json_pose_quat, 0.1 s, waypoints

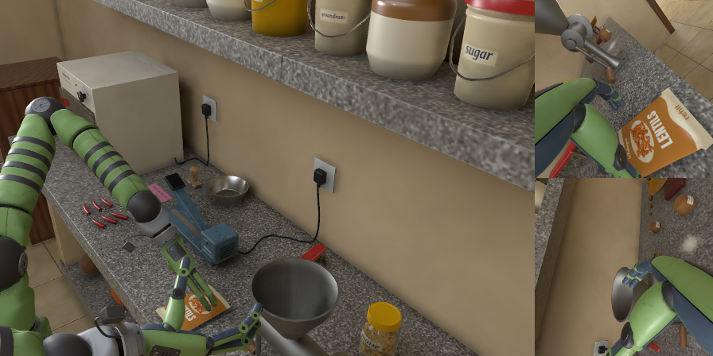R 601 50 388, 32 94 7, 87 -27 -41, 118, tips 15 -28 141, 23 110 144, 6 110 144. L 471 367 62, 27 19 -95, -71 71 -6, 118, tips 15 27 141, 23 -110 144, 6 -110 144. Camera 719 -507 932, -7 86 -51, 99 10 3
{"right": {"position": [0.601, 0.050, 0.388], "rotation": [0.542, -0.625, -0.270, -0.493], "gripper": 0.118, "thumb": [0.015, -0.028, 0.141], "index": [0.023, 0.110, 0.144], "middle": [0.006, 0.110, 0.144]}, "left": {"position": [0.471, 0.367, 0.062], "rotation": [0.161, -0.382, 0.909, 0.034], "gripper": 0.118, "thumb": [0.015, 0.027, 0.141], "index": [0.023, -0.110, 0.144], "middle": [0.006, -0.110, 0.144]}}

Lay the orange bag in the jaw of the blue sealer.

{"right": {"rotation": [0.542, -0.624, -0.270, -0.494]}, "left": {"position": [0.472, 0.367, 0.056], "rotation": [0.162, -0.376, 0.911, 0.042]}}
